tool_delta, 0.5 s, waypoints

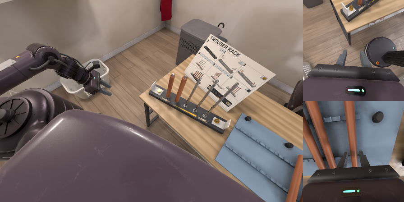R 765 628 -171, 0 100 0, 73 0 -68, 35. L -228 506 359, 48 87 12, 24 0 -97, 41. Base. Head 31 60. Camera 697, 0 87 50, 100 0 0

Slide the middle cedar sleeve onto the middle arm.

R499500541 L500500500 B500500500 E500500
